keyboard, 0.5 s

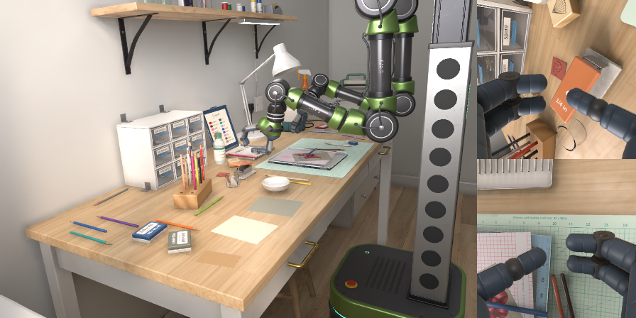R 218 370 1617, -42 91 4, 41 15 90, 17, tips 0 -18 129, 12 17 130, -12 16 130. L 14 349 1321, -69 67 27, 65 74 -18, 17, tips 0 18 129, 12 -17 131, -12 -17 131. Base. Camera 1188, -2 28 96, 100 6 0

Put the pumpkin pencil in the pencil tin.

L> a20 f5 s96 k26 e24
